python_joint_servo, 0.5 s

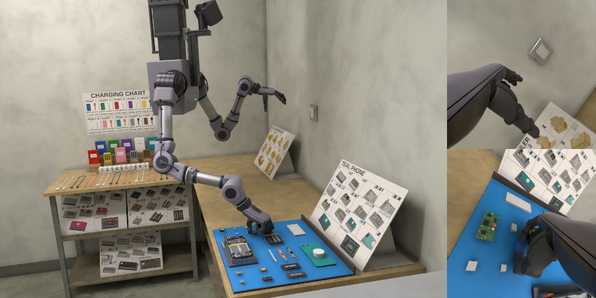R joints -5 22 84 23 -43 -2, 443 -421 10, 0 0 -100, 100 -2 0, 12, tips 15 26 109, 22 63 109, 5 43 67, -11 41 59, -27 38 54. L joints 18 14 140 0 -100 0, 480 345 444, 35 24 -91, -94 1 -35, 96, tips 15 12 123, 26 -105 124, 5 -106 125, -16 -106 122, -40 -102 103. Torso joints 570. Base. Camera 554 -1721 665, -18 96 -22, 98 17 -5
right.servo_j([-0.084, 0.376, 1.463, 0.405, -0.743, -0.034])
right.gripper.move(0.012)
right.move_thumb(0.015, 0.026, 0.109)
right.move_index(0.022, 0.063, 0.109)
right.move_middle(0.005, 0.043, 0.067)
right.move_ring(-0.011, 0.041, 0.059)
right.move_little(-0.027, 0.038, 0.054)
left.servo_j([0.317, 0.243, 2.441, 0.001, -1.749, -0.001])
left.gripper.move(0.096)
left.move_thumb(0.015, 0.012, 0.123)
left.move_index(0.026, -0.105, 0.124)
left.move_middle(0.005, -0.106, 0.125)
left.move_ring(-0.016, -0.106, 0.122)
left.move_little(-0.040, -0.102, 0.103)
torso.move(0.570)
base.move(0.000, 0.000, 0.000)

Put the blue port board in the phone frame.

right.servo_j([-0.099, 0.391, 1.517, 0.401, -0.779, -0.006])
right.gripper.move(0.000)
right.move_thumb(0.016, 0.030, 0.107)
right.move_index(0.022, 0.059, 0.108)
right.move_middle(0.005, 0.044, 0.066)
right.move_ring(-0.011, 0.041, 0.058)
right.move_little(-0.027, 0.039, 0.053)
